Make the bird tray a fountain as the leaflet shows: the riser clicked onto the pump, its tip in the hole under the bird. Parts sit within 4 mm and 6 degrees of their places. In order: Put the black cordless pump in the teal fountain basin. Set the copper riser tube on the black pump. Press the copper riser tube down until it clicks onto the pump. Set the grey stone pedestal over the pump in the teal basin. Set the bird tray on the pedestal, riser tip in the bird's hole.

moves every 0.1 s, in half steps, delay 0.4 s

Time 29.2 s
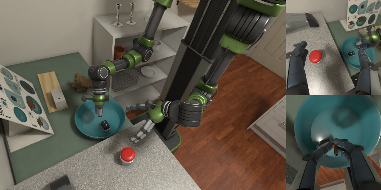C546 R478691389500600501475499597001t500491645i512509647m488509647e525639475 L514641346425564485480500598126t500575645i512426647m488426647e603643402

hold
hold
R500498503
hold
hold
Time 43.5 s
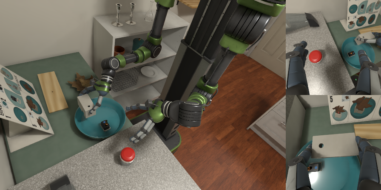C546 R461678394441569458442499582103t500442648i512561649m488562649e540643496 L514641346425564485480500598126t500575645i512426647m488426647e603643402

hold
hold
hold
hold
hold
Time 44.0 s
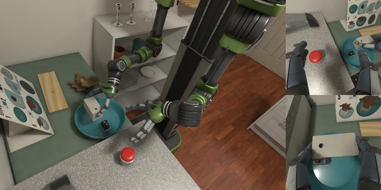C546 R469677391442569457440500580103t500442648i512561649m488562649e542643498 L514641346425564485480500598126t500575645i512426647m488426647e603643402

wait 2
R520498497
R538500491
R560502488
R570502483500502500500
R568510484503502500500
R558522487
R537544493
R518558497
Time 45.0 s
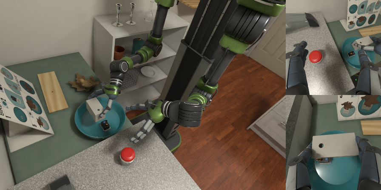C546 R473677390442569458440499580103t500442648i512561649m488562649e543643500 L514641346425564485480500598126t500575645i512426647m488426647e603643402

R507564500
R502556503
R502546503
R502536503
R501528502
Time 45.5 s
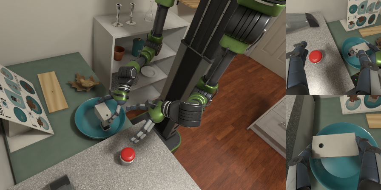C546 R483684387442570459441498581103t500442648i512561649m488562649e543643502 L514641346425564485480500598126t500575645i512426647m488426647e603643402

R501522502
R501514502
hold
hold
R502498503
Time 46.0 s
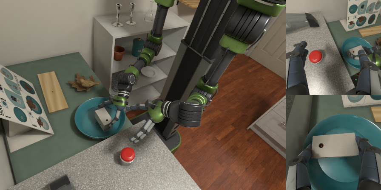C546 R483694387442570459441499581103t500442648i512561649m488562649e543643502 L514641346425564485480500598126t500575645i512426647m488426647e603643402

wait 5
R501500502
R500502503
R498506501497500500500
R498508501
R501510502
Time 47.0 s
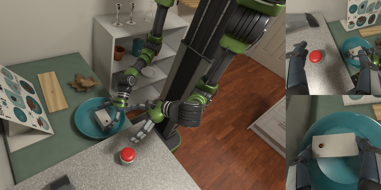C546 R483696387442570459441498581103t500442648i512561649m488562649e543643501 L514641346425564485480500598126t500575645i512426647m488426647e603643402

R502512503
R501498502
R502496503
hold
hold
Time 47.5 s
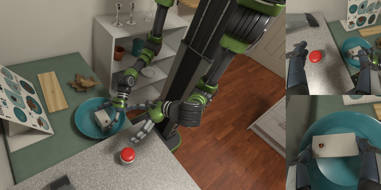C546 R483697387442569458441500581103t500442648i512561649m488562649e543643501 L514641346425564485480500598126t500575645i512426647m488426647e603643402

hold
hold
hold
R502498503
R505498504
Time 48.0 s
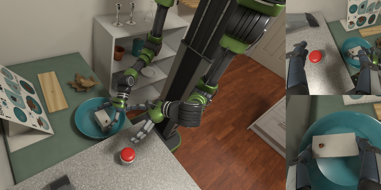C546 R483697387442570458441500581102t500442648i512561649m488562649e543643501 L514641346425564485480500598126t500575645i512426647m488426647e603643402

hold
R505498504
R502498503
hold
hold
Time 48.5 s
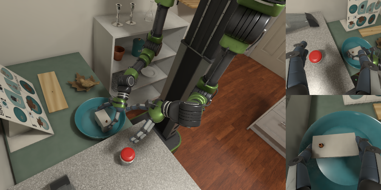C546 R483697387442570458441500581102t500442648i512561649m488562649e543643501 L514641346425564485480500598126t500575645i512426647m488426647e603643402

R500496500
hold
R497496500
R497498500
R496498498
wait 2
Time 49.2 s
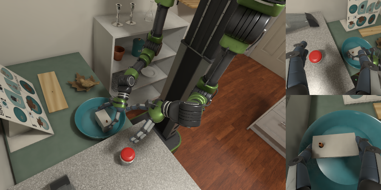C546 R483697387442570458441500581102t500442648i512561649m488562649e543643502 L514641346425564485480500598126t500575645i512426647m488426647e603643402

hold
R501496502
R502496503
hold
R502500503
R502504503
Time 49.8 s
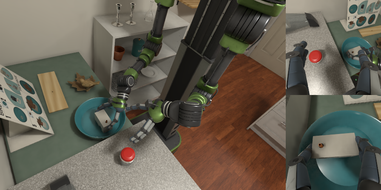C546 R483697387442570458441500581102t500442648i512561649m488562649e543643501 L514641346425564485480500598126t500575645i512426647m488426647e603643402

R502508503
R501510502
R501510502
R501508502
hold
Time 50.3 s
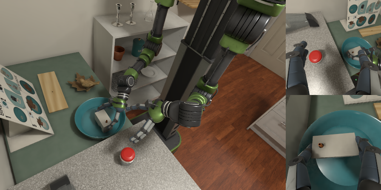C546 R483698387442570458441500581102t500442648i512561649m488562649e543643501 L514641346425564485480500598126t500575645i512426647m488426647e603643402

R501502502
hold
hold
R501498502500500500500
hold
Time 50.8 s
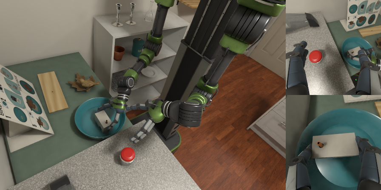C546 R483700387442570458441499581103t500442648i512561649m488562649e543643501 L514641346425564485480500598126t500575645i512426647m488426647e603643402

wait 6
Rt500528501i500475502m500477503 Lt500498500i500502500m500502500
Rt500513502i500489502m500490502 Lt500490500i500510500m500510500
Rt500499500i500501500m500500501 Lt500488500i500512500m500512500
Rt500498500i500502500m500501500 Lt500489500i500511500m500511500
Rt500498500i500503500m500502500 Lt500489500i500511500m500511500
Rt500498501i500503501m500503501 Lt500489500i500511500m500511500
Rt500491500i500505500m500506500 Li500505500m500505500
Rt500488498i500506498m500507499 Lt500490500i500508500m500508500
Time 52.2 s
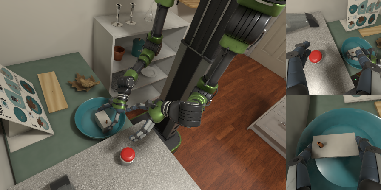C546 R483700387442570458441499581105t500441648i512563649m488563648e543643501 L514641346425564485480500598114t500566646i512435647m488435647e603643402

Rt500490498i500505498m500506498 Lt500497500i500504500m500504500
Rt500495498i500504498 Lt500490500i500508500m500508500
Ri500503499m500501499 Lt500501500i500501500m500501500
R501482502i500502499
R502456503
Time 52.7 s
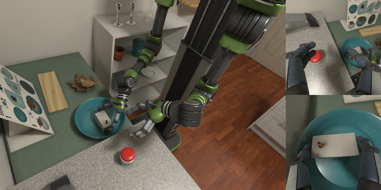C546 R483699387442570458441499581123t500430647i512569649m488571648e543643501 L514641346425564485480500598087t500552646i512448647m488448647e603643402

R493424508
R481398514
R461378521 L492504516500502500500
R445368530498500501500 L478514534500504500500
R435364536 L458528561502508499500
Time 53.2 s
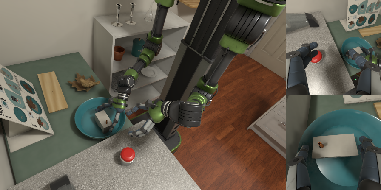C546 R483697387442570458441499581126t500425646i512573647m488574647e543643501 L514641346425564485480500598081t500550646i512452647m488452647e603643402

R428364541 L443538584502510499500
R428364544498500501500 L430546604503512498500
R426364545498500504500 L424552616502512496500
R427364546 L422554620500514497500
R427364546498500504500 L422554623502514499500
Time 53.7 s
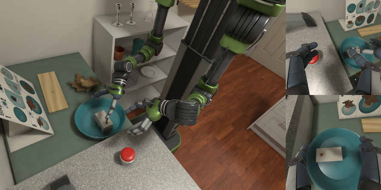C546 R475674392442569458441500581126t500425646i512574647m488574647e544643502 L511643351425564486482500598081t500550646i512452647m488452647e603643404

R429366548 L423556624502514499500
R429366548498500504500 L421556626502514499500
R431366548498500504500 L421556626502512499500
R433368547498500504500 L421554626502512499500
R439380545498500504500 L423554624502512499500
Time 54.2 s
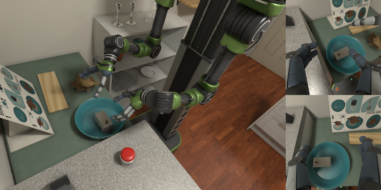C546 R460646400441568456441500580126t500425646i512574647m488574647e539643494 L496653373425566494491499600081t500550646i512452647m488452647e606643407

R447394542 L424552626502512499500
R458416534 L425554628500510500500
R469434525500500503500 L425552628500510500500
R482458516 L425552628500510500500
L428552628502510499500
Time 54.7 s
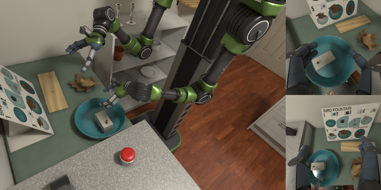C546 R446619410440566455440500580126t500425646i512574647m488574647e522640484 L479665399426567500499499600081t500550646i512452647m488452647e602643406

L428552628500508497500
R503496500 L431550626499506498500
L436544615499506498500
L446540602
L457530579499504498500
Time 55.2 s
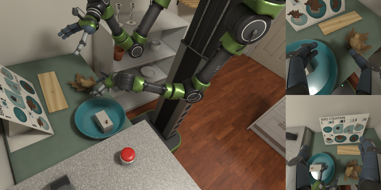C546 R439606415439565455440499580126t500425646i512574647m488574647e511637480 L463677425427568505506499600081t500550646i512452647m488452647e590641407

L470522560
L480512537
hold
hold
hold
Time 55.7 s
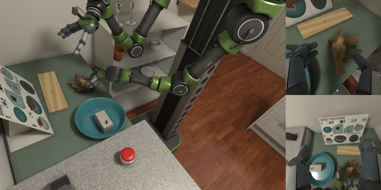C546 R439606415439565455440499580126t500425646i512574647m488574647e510637480 L451686448428569507510500600081t500550646i512452647m488452647e574637413

L503498500
hold
hold
L496514498t500496500i500504500m500504500
L488530497
L485546496t500496500
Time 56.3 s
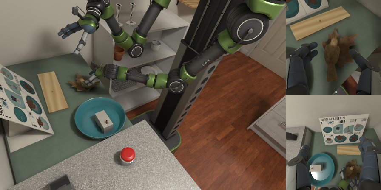C546 R439606415439565455440499580126t500425646i512574647m488574647e511637480 L448688453428569508511500599081t500550646i512452647m488452647e570635415

L486550498t500497500i500502500m500502500
L492546499t500490499i500508499m500508499
L496536498t500497500i500502500m500502500
L499522498t500502500i500499500m500499500
hold
hold
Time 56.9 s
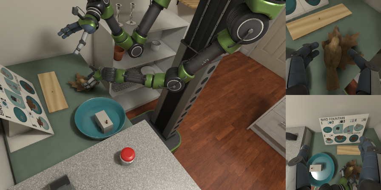C546 R439606415439565455440499580126t500425646i512574647m488574647e511637480 L445694453428569508511500599074t500546646i512455647m488455647e566634415

hold
L503498500
hold
Lt500492500i500508500m500508500
Lt500488500i500512500m500512500
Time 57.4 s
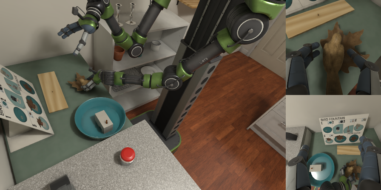C546 R439606415439565455440499580126t500425646i512574647m488574647e511637480 L444700452428569508511500599072t500545646i512456647m488456647e563632416

Lt500488500i500512500m500512500
Lt500488500i500512500m500512500
Lt500498500i500512500m500512500
Lt500492498i500505499m500505499
Lt500479493i500513496m500512496
Lt500466487i500520493m500519493
L502486499i500522493m500521493
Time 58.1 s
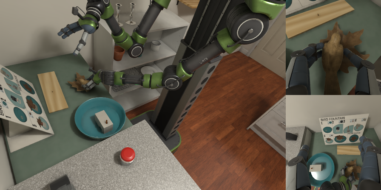C546 R439606415439565455440500580126t500425646i512574647m488574647e511637480 L445700453428569508511500599046t500533646i512469647m488470647e563632416

L503464498t500469488i500526491m500526491
L505442486m500527491
L509428468
L516422438500502503500
L523422406500504503500
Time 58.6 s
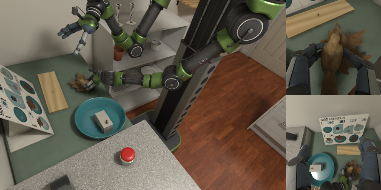C546 R439606415439565455440500580126t500425646i512574647m488574647e511637480 L445699453429570508511500599042t500529644i512470647m488470647e563632416

L529428379498504504500
L536438361498504504500
L543452353498502504500
L551466350498500507500
L555478350498496507500
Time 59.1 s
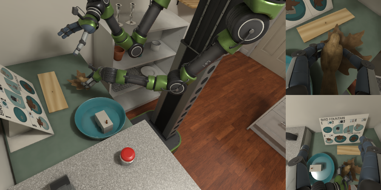C546 R439606415439565454440500580126t500425646i512574647m488574647e511637480 L447685442428569508512500599041t500529644i512471646m488470647e569635412

L560484349496494505500
L560484349498494504500
L559484352498494504500
L558484363498494504500
L553484376
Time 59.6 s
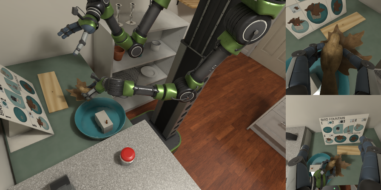C546 R439606415439565455440500580126t500425646i512574647m488574647e511637480 L456678412426567507512503599041t500529644i512471646m488470647e580639404

L545486399498494501500
L534488425
L524492452
hold
Lt500471490
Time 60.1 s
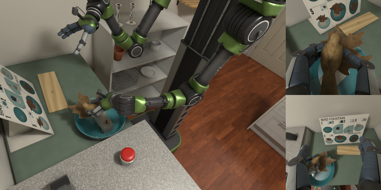C546 R439606415439565455440499580126t500425646i512574647m488574647e511637480 L467675383424565504509504600041t500529644i512471646m488470647e587641399

hold
hold
hold
L503496500
hold
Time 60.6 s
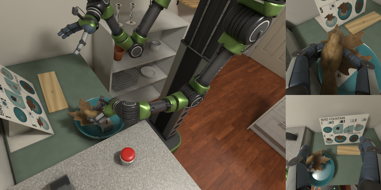C546 R439606415439565455440499580126t500425646i512574647m488574647e511637480 L471674375424565502507505600041t500529644i512471646m488470647e588641397

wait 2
L514498509500500503500
L530500520
L547504530498500504500
L555504537498500504500
L557504537498500504500
L555504537498502504500
L545504531
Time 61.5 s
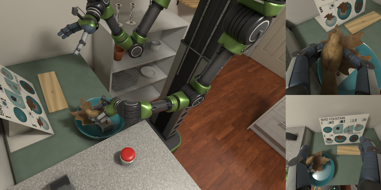C546 R439606415439565455440499580126t500425646i512574647m488574647e511637480 L473674376424565502507505600041t500529644i512471646m488470647e590641398

L535502524
L522500513500500503500
L512498506
hold
hold
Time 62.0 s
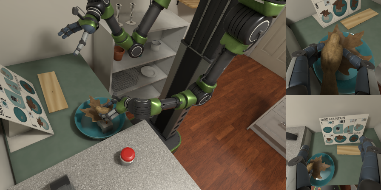C546 R439606415439565455440499580126t500425646i512574647m488574647e511637480 L483676383423563501507507599041t500529644i512471646m488470647e601643405

hold
L501502502
L501506502
L503510500
L503512500
L503512500
L504512502
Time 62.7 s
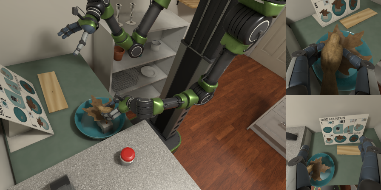C546 R439606415439565455440499580126t500425646i512574647m488574647e511637480 L485676384422562501507508599041t500529644i512471646m488470647e604643406

L504512502500500500500m500528490
L504512502
L503512500
L501512502502500499500
L501510502
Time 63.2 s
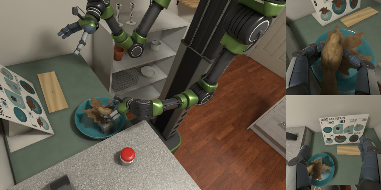C546 R439606415439565455440499580126t500425646i512574647m488574647e511637480 L485679385422562501507507599041t500529644i512471646m488470647e604643406

hold
L503502500
hold
hold
L503496500
